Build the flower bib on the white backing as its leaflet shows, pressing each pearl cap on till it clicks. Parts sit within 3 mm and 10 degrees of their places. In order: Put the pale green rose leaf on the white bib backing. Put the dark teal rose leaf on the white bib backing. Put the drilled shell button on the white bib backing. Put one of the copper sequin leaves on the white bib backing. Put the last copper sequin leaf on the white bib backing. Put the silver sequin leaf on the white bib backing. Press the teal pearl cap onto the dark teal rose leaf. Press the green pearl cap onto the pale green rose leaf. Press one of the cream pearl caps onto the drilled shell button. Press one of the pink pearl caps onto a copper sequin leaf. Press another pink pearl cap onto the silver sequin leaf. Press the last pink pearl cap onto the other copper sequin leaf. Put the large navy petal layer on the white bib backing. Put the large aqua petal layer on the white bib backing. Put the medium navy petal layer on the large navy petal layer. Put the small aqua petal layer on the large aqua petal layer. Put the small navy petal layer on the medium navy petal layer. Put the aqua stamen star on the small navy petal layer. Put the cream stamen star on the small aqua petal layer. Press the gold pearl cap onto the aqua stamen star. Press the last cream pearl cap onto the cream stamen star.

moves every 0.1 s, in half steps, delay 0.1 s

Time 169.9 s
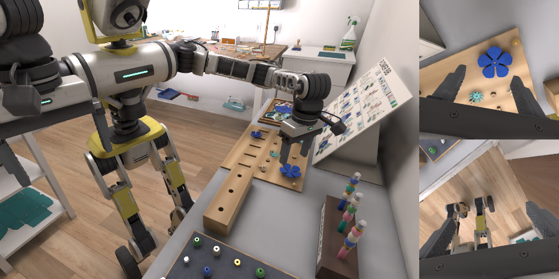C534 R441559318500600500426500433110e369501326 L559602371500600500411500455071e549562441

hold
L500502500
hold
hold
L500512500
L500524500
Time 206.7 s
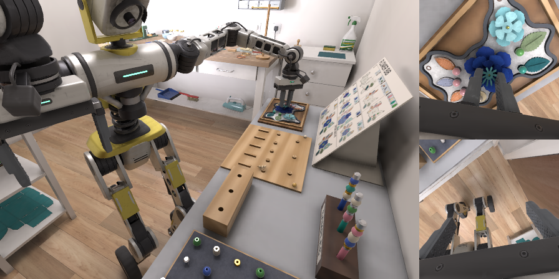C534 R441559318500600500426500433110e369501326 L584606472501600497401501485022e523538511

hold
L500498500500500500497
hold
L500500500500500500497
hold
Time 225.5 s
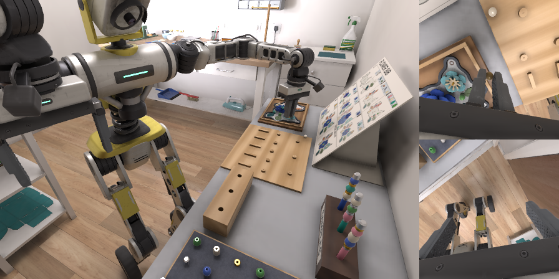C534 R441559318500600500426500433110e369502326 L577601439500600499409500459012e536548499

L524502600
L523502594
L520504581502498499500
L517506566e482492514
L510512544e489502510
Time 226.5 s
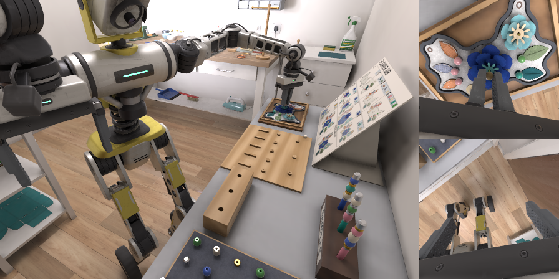C534 R441559318500600500426500433110e369501326 L585604472500600500409500458012e524539510

hold
L498502500
L498504500
hold
L500504500
L500506500
L500508500
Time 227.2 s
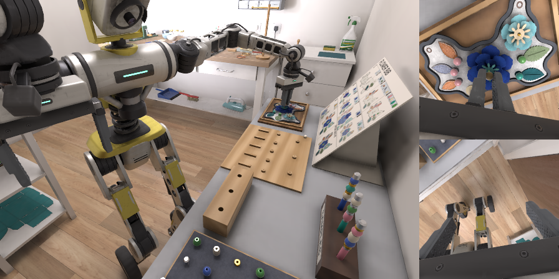C534 R441559318500600500426500433110e369501326 L584605472500600500409500458012e524539510

L500508500
hold
L500502500
hold
hold
L500500500500500500510
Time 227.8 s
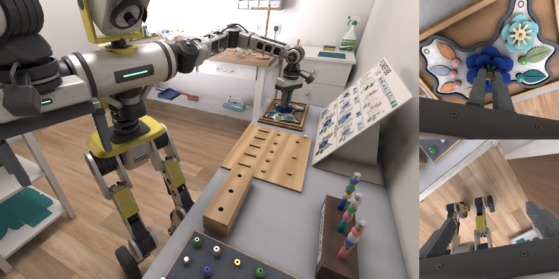C534 R441559318500600500426500433110e369501326 L585606472500600500409500458012e524539510

L500500500500500500506
hold
hold
hold
L500496500
L500490500
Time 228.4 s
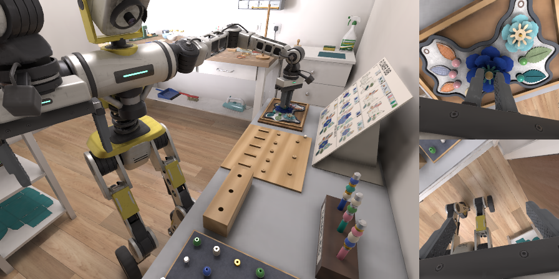C534 R441559318500600500426500433110e369501326 L584606472500600500409500458018e524539510

L500488500
L500490500
L500494500
hold
hold
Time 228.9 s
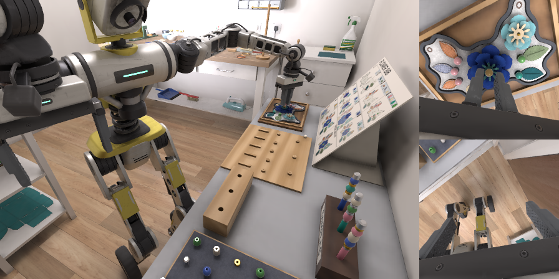C534 R441559318500600500426500433110e369501326 L584604472500600500409500458018e524539510

L500500500500500500482
hold
hold
hold
L500502500
L500506500
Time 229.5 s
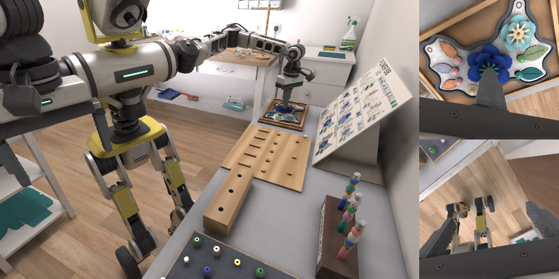C534 R441559318500600500426500433110e369501326 L584604472500600500409500458000e524539510

L500510500
L500512500
L500514500
L500520500
L500520500500500502500
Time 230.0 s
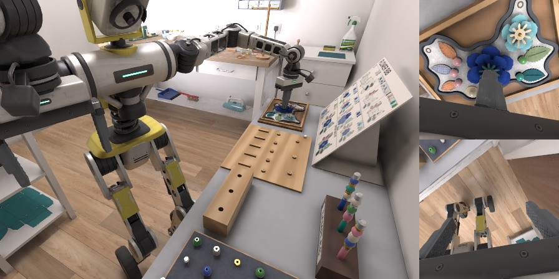C534 R440559318500600500426500433110e369501326 L585605472501600500409501458000e524539510

hold
L500516500
L500508500
L500504500
L500500500
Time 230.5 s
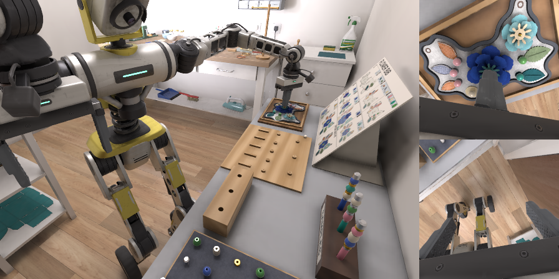C534 R441559318500600500426500433110e369501326 L585605472500600500409500458000e524539510

L500498500
hold
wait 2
L502484484500502500522
L502472464
L505478435500506500500
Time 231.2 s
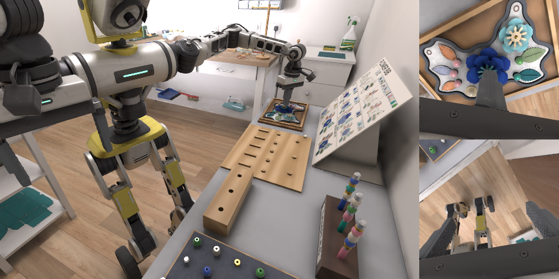C534 R441559318500600500426500433110e369501326 L585603470500600500409500458012e525539510

L506490413500508500500
L507496401500510500500
L507498399500510500500
L507500399500510500500
L509502401500510498500
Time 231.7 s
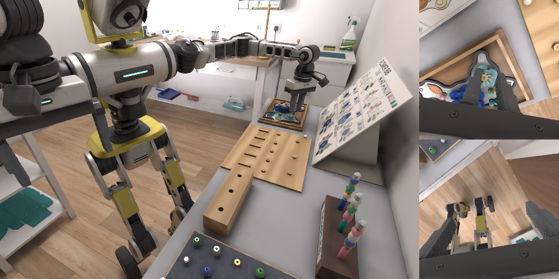C534 R441559318500600500426500433110e369501326 L586600445499600500406500466022e536547499

L508502405500510498500
L507502411498508500500
L506506423498506500500
L504512441500504500500
L502520466
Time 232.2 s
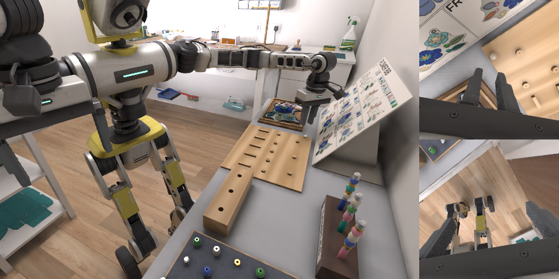C534 R441559318500600500426500433110e369501326 L588601421500600500404500473022e546556481

L501524486500502500500
L501516496
hold
hold
hold
L500512502
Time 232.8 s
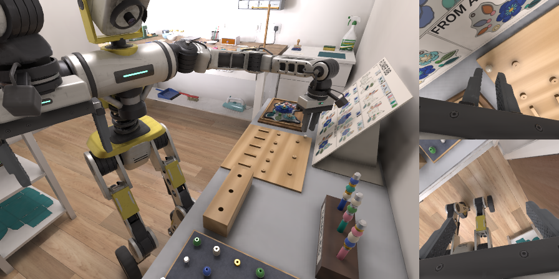C534 R441559318500600500426500433110e369501326 L589605418500600500403500474022e547558476

L500524502
L500528502
L500524500
L500518500
L500512498
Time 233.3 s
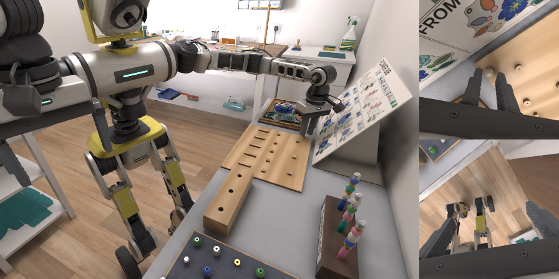C534 R441559318500600500426500433110e369501326 L588611418500600500403500474022e547560477

L500506500
hold
hold
L500500500500500500478
hold
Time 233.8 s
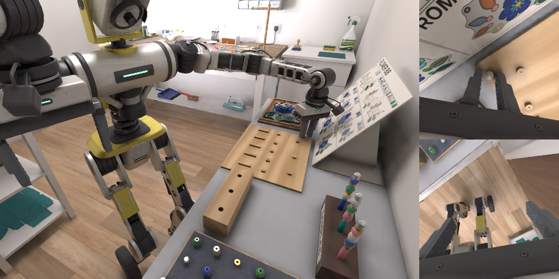C534 R441559318500600500426500433110e369501326 L588612418500600500403500474022e546560477

hold
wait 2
L500494500
L500488500
L500480500
L500474500
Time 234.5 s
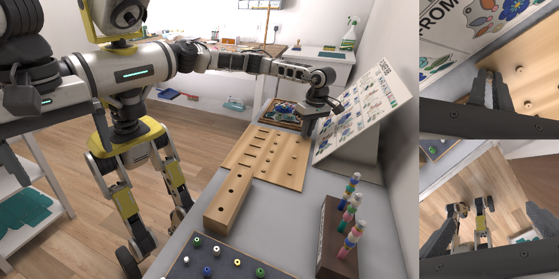C534 R441559318500600500426500433110e369501326 L588611418500600500403500474012e547560477

L500474500
L500478500
L500488500
hold
hold
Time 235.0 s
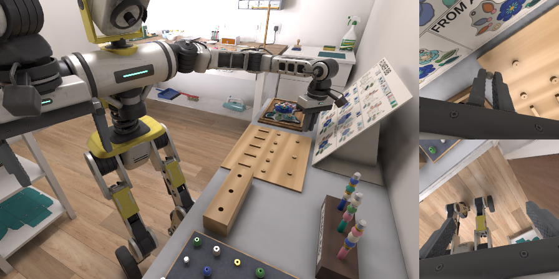C534 R441559318500600500426500433110e369501326 L588605418500600500403500474012e547558477

L498484518
L497472540
L494476570
L490490594
L490498602
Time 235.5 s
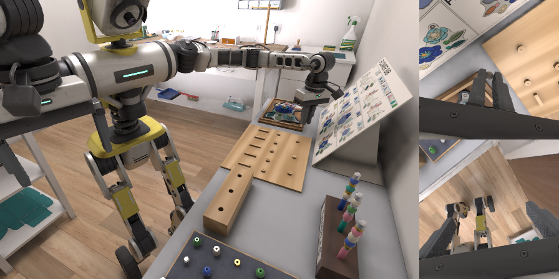C534 R441559318500600500426500433110e369501326 L588601427500600500403500474012e544555484

L491502599500502500500
L492504585
L492508568
L494516544
L499522522
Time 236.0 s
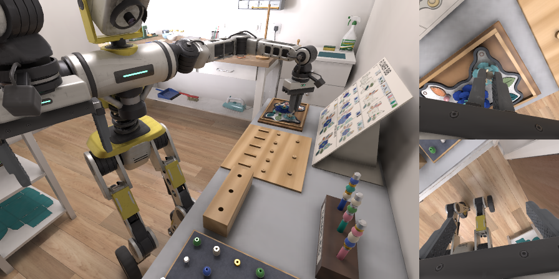C534 R441559318500600500426500433110e369501326 L585602452500600500403500475012e533545502

hold
L501504502
L500500500
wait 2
L500502500
L500506498
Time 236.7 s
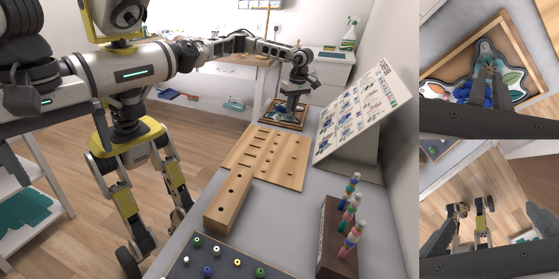C534 R441559318500600500426500433110e369501326 L585605455500600500403500475012e532544503

hold
L500504500
L500506502
L498508501
L500508500
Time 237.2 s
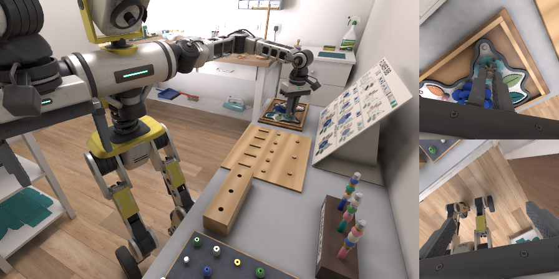C534 R441559318500600500426500433110e369501326 L585606454500600500403500475012e532544503

hold
hold
hold
L500500500500500500510
L500500500500500500505
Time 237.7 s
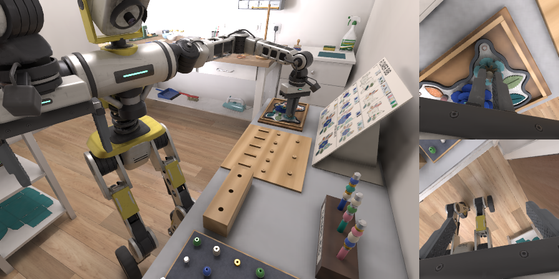C534 R441559318500600500426500433110e369501326 L585607454500600500403500475012e532544503

hold
hold
L500498500
L500494500
L498490500
L498488500
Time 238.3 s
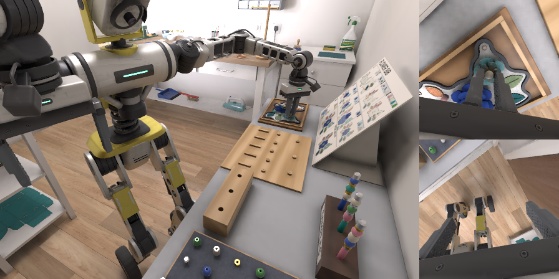C534 R441559318500600500426500433110e369501326 L585607454500600500403500475017e532544503

L500490500
hold
hold
L500502498500500500483
hold
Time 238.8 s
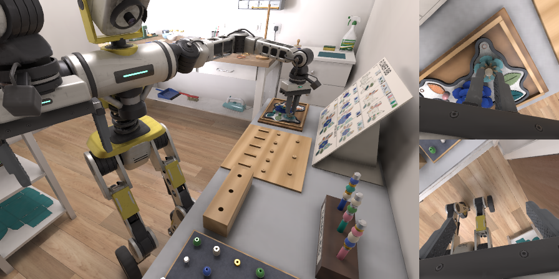C534 R441559318500600500426500433110e369501326 L585605454500600500403500475017e532544503

L500500500
hold
hold
L500504500
L500510500
L500512500
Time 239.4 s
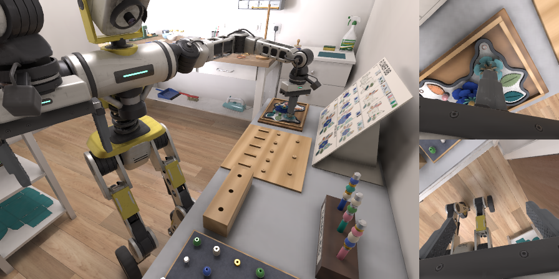C534 R441559318500600500426500433110e369501326 L585605454500600500403500475000e532544503

L500512500
L500516500
L500522502
hold
hold
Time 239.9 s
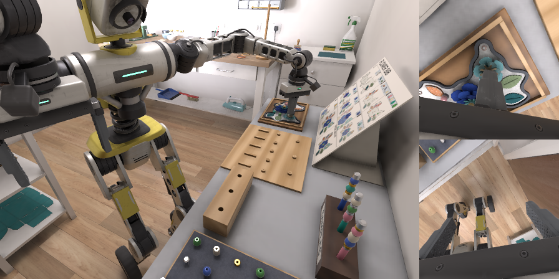C534 R440559318500600500426500433110e369501326 L585606454501600499403501475000e532544503

L500512500
L500506500
L500502500
L500498500
hold
hold
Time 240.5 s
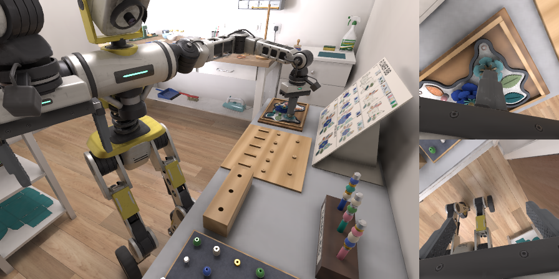C534 R441559318500600500426500433110e369501326 L585606454500600500403500475000e532544503

hold
L500472500500500500540
L500442500500500500540
L500418500500500500540
L500404500500500500540
L500400500500500500540
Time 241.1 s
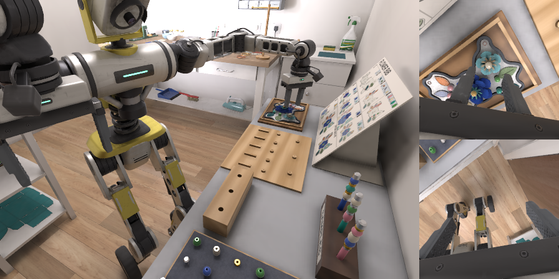C534 R441559318500600500426500433110e369501326 L585595454500600500403500475042e532544503

L501406502500500500539
L506424510
L512446519
L513476522
L514500520
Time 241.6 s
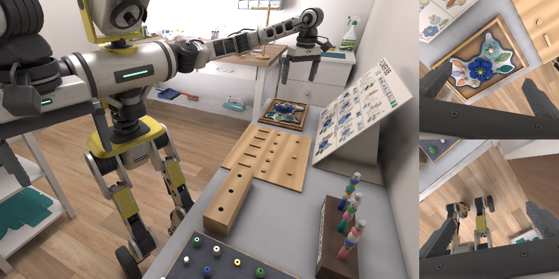C534 R441559318500600500426500433110e369501326 L586573456500600500403500475110e535546500

L509508512
hold
hold
hold
hold
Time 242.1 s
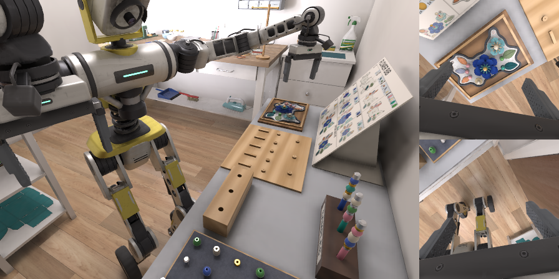C534 R441559318500600500426500433110e369501326 L588572459500600500403500475110e535545500

hold
hold
hold
hold
hold
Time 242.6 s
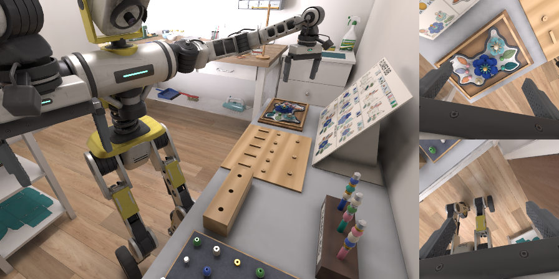C534 R441559318500600500426500433110e369501326 L588572459500600500403500475110e535545500

done
